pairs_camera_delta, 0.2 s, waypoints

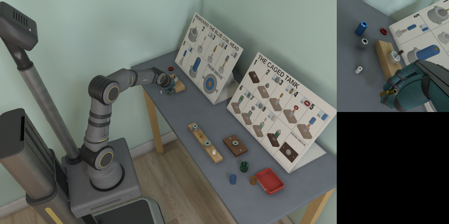R 9 -101 1492, 11 69 71, 48 -66 57, 6, tips 13 28 105, 20 47 105, 6 47 106. Base. Camera 1852, -10 -70 -71

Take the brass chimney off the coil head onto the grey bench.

position x=+2 y=+16 z=+14 rotation rx=-0.1 ry=+0.0 rz=+0.1 grip=-5 thumb thumb_x=+0 thumb_y=+4 thumb_z=-1 index index_x=-1 index_y=-1 index_z=+0 middle middle_x=+0 middle_y=-2 middle_z=-1 | base forward=+0 left=+0 turn_left=+0.0
